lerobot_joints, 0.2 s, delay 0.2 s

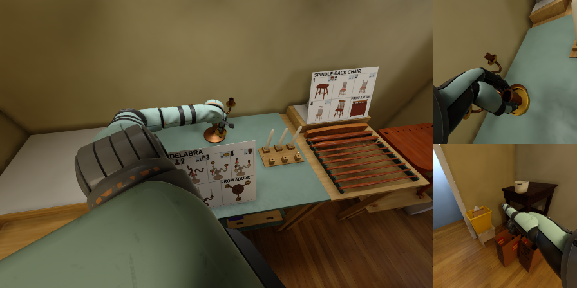R joints -28 44 44 99 55 -53 89, 277 -707 337, 74 6 -67, 8 -100 0, 0, tips 54 81 67, 19 68 88, 4 70 94. L joints 1 64 -16 95 47 -68 81, 405 530 200, 0 3 -100, -79 -61 -1, 24, tips 14 -20 105, 20 -57 105, 6 -57 105. Torso joints 418. Base. Head 54 50. Camera 37 63 786, 37 52 -77, 81 -59 0
{"right_j1.pos": -27.6, "right_j2.pos": 44.1, "right_j3.pos": 44.1, "right_j4.pos": 98.8, "right_j5.pos": 55.4, "right_j6.pos": -53.5, "right_j7.pos": 89.1, "right_grip.pos": 0, "right_thumb_x.pos": 54.4, "right_thumb_y.pos": 80.5, "right_thumb_z.pos": 67.3, "right_index_x.pos": 19.0, "right_index_y.pos": 67.9, "right_index_z.pos": 88.1, "right_middle_x.pos": 4.2, "right_middle_y.pos": 70.4, "right_middle_z.pos": 93.7, "left_j1.pos": 1.2, "left_j2.pos": 64.2, "left_j3.pos": -15.5, "left_j4.pos": 95.1, "left_j5.pos": 47.2, "left_j6.pos": -68.5, "left_j7.pos": 80.6, "left_grip.pos": 30, "left_thumb_x.pos": 13.9, "left_thumb_y.pos": -20.1, "left_thumb_z.pos": 104.7, "left_index_x.pos": 19.8, "left_index_y.pos": -56.6, "left_index_z.pos": 105.4, "left_middle_x.pos": 5.6, "left_middle_y.pos": -56.5, "left_middle_z.pos": 105.2, "t1.pos": 418.0, "forward.pos": 0.0, "left.pos": 0.0, "turn_left.pos": 0.0, "pan.pos": 54.0, "tilt.pos": 50.0}

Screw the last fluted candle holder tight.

{"right_j1.pos": -27.6, "right_j2.pos": 44.1, "right_j3.pos": 44.1, "right_j4.pos": 98.8, "right_j5.pos": 55.4, "right_j6.pos": -53.5, "right_j7.pos": 89.1, "right_grip.pos": 0, "right_thumb_x.pos": 54.0, "right_thumb_y.pos": 80.8, "right_thumb_z.pos": 67.1, "right_index_x.pos": 19.1, "right_index_y.pos": 68.0, "right_index_z.pos": 88.1, "right_middle_x.pos": 4.3, "right_middle_y.pos": 70.1, "right_middle_z.pos": 93.8, "left_j1.pos": 5.0, "left_j2.pos": 78.1, "left_j3.pos": -29.8, "left_j4.pos": 85.3, "left_j5.pos": 87.8, "left_j6.pos": -32.0, "left_j7.pos": 5.0, "left_grip.pos": 11, "left_thumb_x.pos": 13.8, "left_thumb_y.pos": -29.9, "left_thumb_z.pos": 102.6, "left_index_x.pos": 19.0, "left_index_y.pos": -51.2, "left_index_z.pos": 104.4, "left_middle_x.pos": 5.7, "left_middle_y.pos": -53.8, "left_middle_z.pos": 103.8, "t1.pos": 418.1, "forward.pos": -0.2, "left.pos": -0.1, "turn_left.pos": 0.0, "pan.pos": 53.9, "tilt.pos": 50.0}
